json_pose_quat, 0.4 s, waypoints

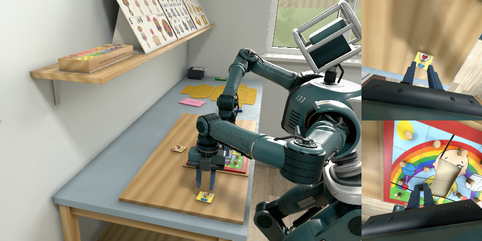R 366 55 829, -5 0 -100, 48 -88 -2, 11. L 395 337 849, 1 0 -100, -100 -4 -1, 30. Base. Camera 262 1169 1409, 24 -90 -38, -96 -26 2
{"right": {"position": [0.366, 0.055, 0.829], "rotation": [0.005, -0.968, -0.249, 0.025], "gripper": 0.011}, "left": {"position": [0.395, 0.337, 0.849], "rotation": [0.003, -0.722, 0.692, -0.004], "gripper": 0.030}, "base": [0.000, 0.000, 0.000]}

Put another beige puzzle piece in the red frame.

{"right": {"position": [0.365, 0.056, 0.824], "rotation": [0.003, -0.969, -0.249, 0.006], "gripper": 0.000}}
